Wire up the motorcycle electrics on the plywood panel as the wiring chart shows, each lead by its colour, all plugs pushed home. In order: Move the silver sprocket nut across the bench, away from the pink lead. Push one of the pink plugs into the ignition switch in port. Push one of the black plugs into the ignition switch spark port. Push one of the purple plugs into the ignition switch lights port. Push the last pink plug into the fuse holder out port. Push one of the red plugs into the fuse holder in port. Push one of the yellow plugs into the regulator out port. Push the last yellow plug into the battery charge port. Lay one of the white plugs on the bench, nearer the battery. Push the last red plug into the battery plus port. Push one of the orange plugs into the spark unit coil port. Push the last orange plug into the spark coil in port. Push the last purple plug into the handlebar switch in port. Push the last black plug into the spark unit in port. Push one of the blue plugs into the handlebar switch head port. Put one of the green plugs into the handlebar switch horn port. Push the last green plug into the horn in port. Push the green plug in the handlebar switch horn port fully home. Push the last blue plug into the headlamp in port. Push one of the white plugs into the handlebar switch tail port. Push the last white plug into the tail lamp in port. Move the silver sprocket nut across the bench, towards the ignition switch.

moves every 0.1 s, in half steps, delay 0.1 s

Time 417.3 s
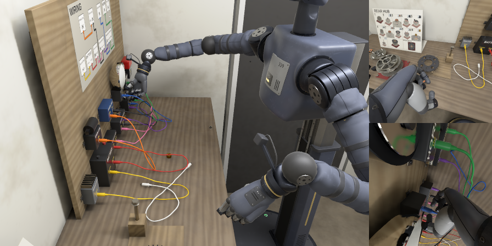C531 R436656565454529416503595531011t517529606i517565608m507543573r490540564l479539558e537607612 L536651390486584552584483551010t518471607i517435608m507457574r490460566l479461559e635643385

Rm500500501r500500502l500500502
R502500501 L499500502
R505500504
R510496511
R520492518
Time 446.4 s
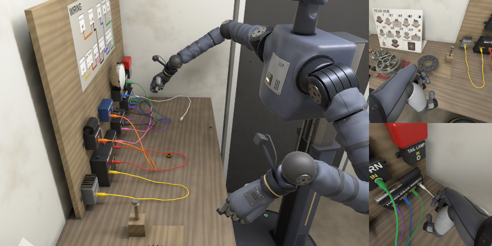C531 R463672611464584458455523586011t518528607i518565608m507543574r490540566l479539559e563590628 L536652390486584552584483551010t518471607i517435608m507457574r490460566l479461559e635643385

R529460410502464501500
R527460407501466503500
R525460406499466502500
R525460406500468500500
R523460405502470501500
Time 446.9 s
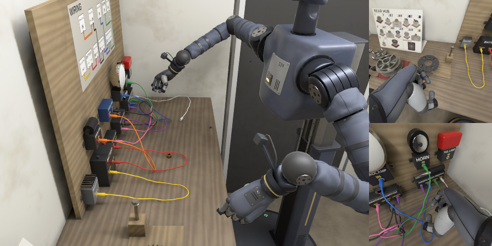C531 R472661586478584450429521567011t518528607i518565608m507543574r490540566l479539559e567586629 L536652390486584552584483551010t518471607i517435608m507457574r490460566l479461559e635643385

R521462404502472501500
R521462404499474502500
R519462403499476502500
R518462401499476502500
R518460401500478500500
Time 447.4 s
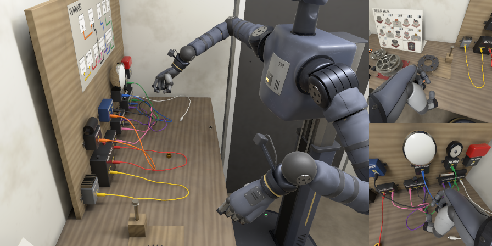C531 R479650559490584447414519547011t518528607i518565608m507543574r490540566l479539559e561589627 L536651390486584552584483551010t518471607i517435608m507457574r490460566l479461559e635643385

R517460403500480500500e450516484
R516462402499480502500e444512479
R516462402499482502500
R516462402500484500500
R516462402500484500500
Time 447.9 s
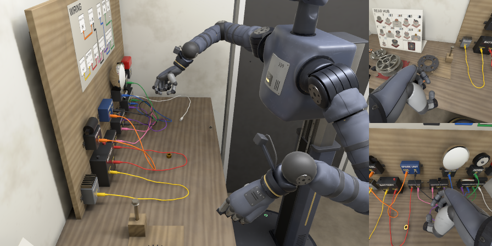C531 R484641534498584446407518532011t518528607i518565608m507543574r490540566l479539559e549593622 L536652390486584552584483551010t518471607i517435608m507457574r490460566l479461559e635643385

R516462400500484500500
R514462401499486502500
R512466409499490502500e426504436
R510470423500492500500e438494444
R506476442500494500500
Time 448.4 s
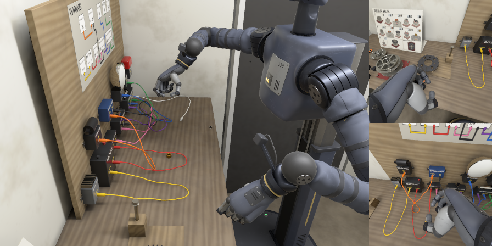C531 R489630506504584447403517519011t518528607i518565608m507543574r490540566l479539559e525596604 L536652390486584552584483551010t518471607i517435608m507457574r490460566l479461559e635643385

R505484459500496500500
R504490476
R502496490500498500500
hold
hold
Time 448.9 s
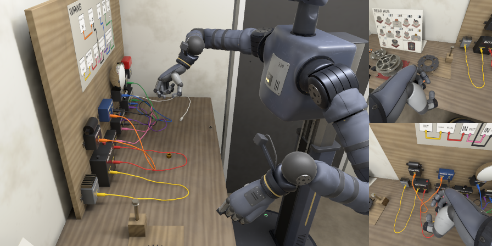C531 R490626498506585447403517516011t518528607i518565608m507543574r490540566l479539559e520595599 L536652390486584552584483551010t518471607i517435608m507457574r490460566l479461559e635643385

B501500497
B505500485
B509500469
R496502505 L495500502 B514499454
L494500504 B517499442
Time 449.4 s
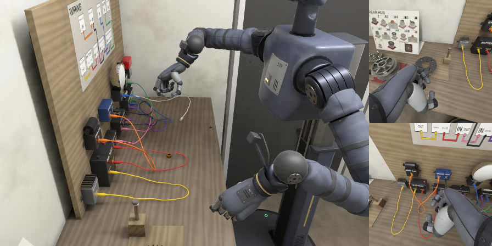C531 R489626503504585447404517520011t518528607i518565608m507543574r490540566l479539559e523595602 L529651393488584552587483547010t518471607i517435608m507457574r490460566l479461559e628643384

L496500505 B519499435
B520499432
R502498501 B521499433
B519499438
B516499447
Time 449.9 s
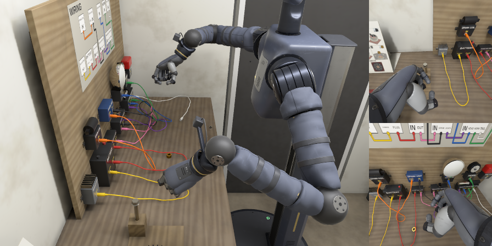C531 R483626535490585448412517545011t518528607i518565608m507543574r490540566l479539559e545595623 L493652419503584554596483522010t518471607i517435608m507457574r490460566l479461559e582643384

R501500498499500502500 B512499460
R503498497 L503498497 B508500475
hold
R502498495 L504500495
hold
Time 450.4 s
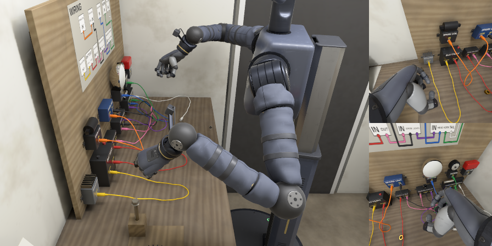C531 R483627548484584449418517554011t518528607i518565608m507543574r490540566l479539559e552596628 L481651432508584553598483512010t518471607i517435608m507457574r490460566l479461559e570643386

hold
hold
R500502504
R508512512503494503500
R515528524504488506500
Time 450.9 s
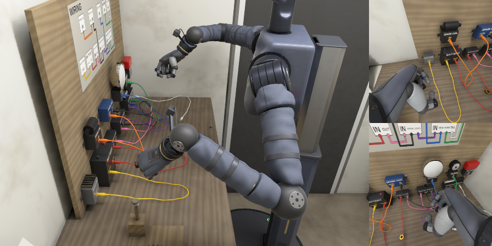C531 R483627548484584449418517554011t518528607i518565608m507543574r490540566l479539559e552596628 L481652431508584553598483512010t518471607i517435608m507457574r490460566l479461559e570643386

R524546544505486509500
R529560557505484509500
R533568563503484508500
R534570561503486508500
R532570560504488506500
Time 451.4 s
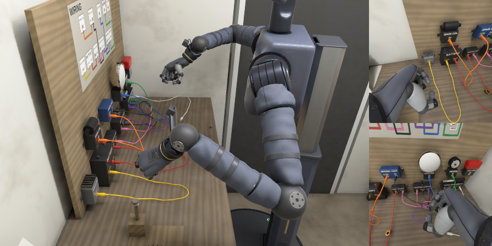C531 R490642562484585450409508542011t518528607i518565608m507543574r490540566l479539559e578599636 L481651431508584553598483512010t518471607i517435608m507457574r490460566l479461559e570643386

R530570560504490506500
R530570560502490505500
R531572558502490505500
R531574558502492505500
R530574555500494504500
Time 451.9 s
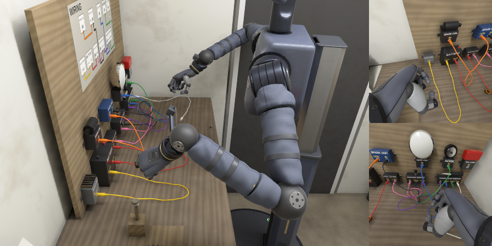C531 R499662578485586451405502532011t518528607i518565608m507543574r490540566l479539559e594596637 L481651431508584553598483512010t518471607i517435608m507457574r490460566l479461559e570643386

R528576554
R525576551
R521570540
R514558528502500501500
R508544517
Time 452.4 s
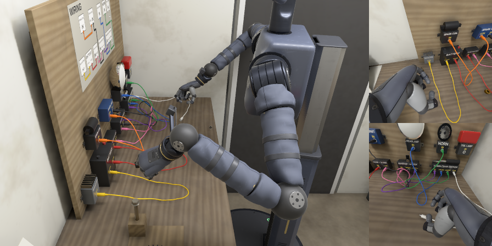C531 R505682591484585450405500530011t518528607i518565608m507543574r490540566l479539559e597599637 L481651431508584553598483512010t518471607i517435608m507457574r490460566l479461559e570643386

R505530509
R501516503
hold
hold
hold
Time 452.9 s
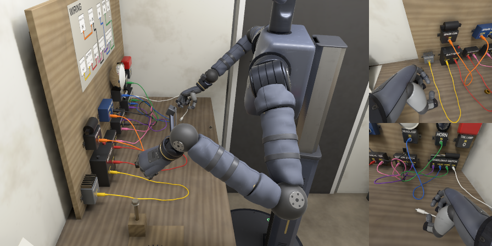C531 R506688593484586451405500530011t518528607i518565608m507543574r490540566l479539559e597601637 L481652431508584553598483512010t518471607i517435608m507457574r490460566l479461559e570643386

hold
R490502489
R481508478
R478528475501502498500e469530495
R479546478
R486544487500502500500
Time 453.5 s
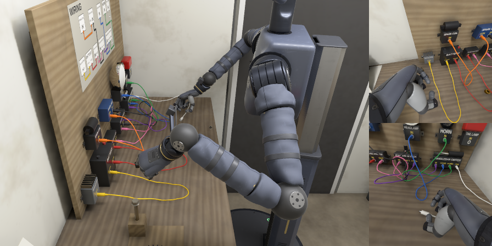C531 R502693588484586451405500531011t518528607i518565608m507543574r490540566l479539559e591607635 L481651431508584553598483512010t518471607i517435608m507457574r490460566l479461559e570643386

R498534495
R500522500
R500518500
R500514500
R500510500
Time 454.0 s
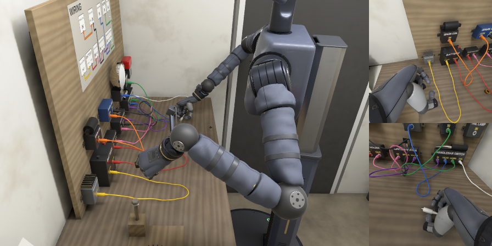C531 R502700588484586451405500532011t518528607i518565608m507543574r490540566l479539559e590612634 L481651431508584553598483512010t518471607i517435608m507457574r490460566l479461559e570643386

hold
R500502500
Rt500504500i501496500
Rt500505500
Ri500495500
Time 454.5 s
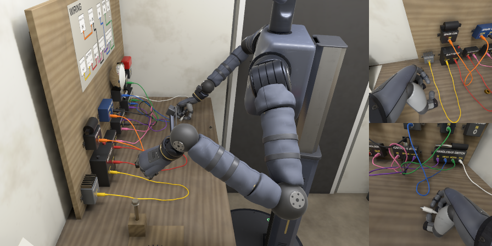C531 R501701588484586451405500532007t518531606i518562608m507543574r490540566l479539559e590613634 L481652431508584553598483512010t518471607i517435608m507457574r490460566l479461559e570643386

Ri500495500
Ri500495500
Rt499502500i500495500
Rt499498500i500499500
Rt500504498i501496498m500500499r500500499l500500499
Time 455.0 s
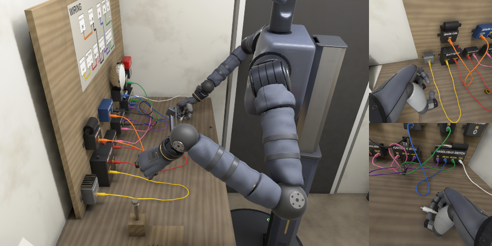C531 R501701588484586451405500532002t518533606i518557608m507543574r490540566l479539559e590613634 L481652431508584553598483512010t518471607i517435608m507457574r490460566l479461559e570643386

Rt501509496i502492496m500500497r500500497l500500497
Rt501512494i502489494
Rt500508496i501493496m500500497r500500497l501500497
Rt500504498i501495498m500500497r500500497
Rm500500497l501501498
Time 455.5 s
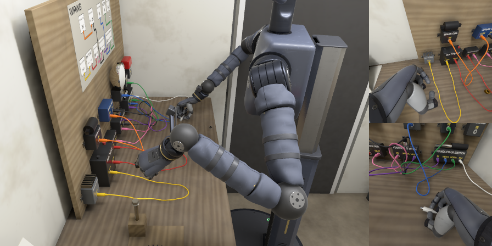C531 R501701588484586451405500532000t518535606i519556607m507544569r490540562l479539555e590613634 L481652431508584553598483512010t518471607i517435608m507457574r490460566l479461559e570643386

Rm500500497r500500497l500501498
R500500500m500500497l500500498
R500494500m500500497r500501497l500500498
R500488500
R500482500m500501498r500501498l500501498
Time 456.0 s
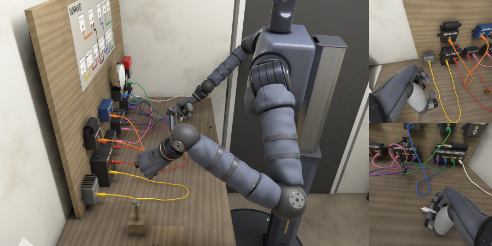C531 R501699588484586451405500532000t518535606i519556608m507544565r490541558l479540552e590612634 L481652431508584553598483512010t518471607i517435608m507457574r490460566l479461559e570643386

R500478500
R500472500
R500472500m500501499r500501499l500501500
R500482500
hold
